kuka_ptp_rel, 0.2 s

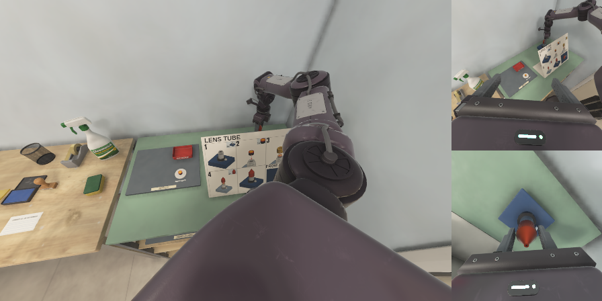R joints 87 74 -118 46 -66 20 -118, 378 -691 104, 0 0 -100, 8 -100 0, 49. L joints 107 58 -67 99 -71 43 -110, 488 107 563, 12 -81 -57, -99 -9 -7, 110. Torso joints 840. Base. Head -50 51. Camera 105 -61 706, 41 -49 -77, -77 -64 0

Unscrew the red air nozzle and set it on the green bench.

R: PTP_REL {A1 -3.23, A2 -0.43, A3 4.73, A4 -1.78, A5 -1.43, A6 -0.96, A7 22.26}
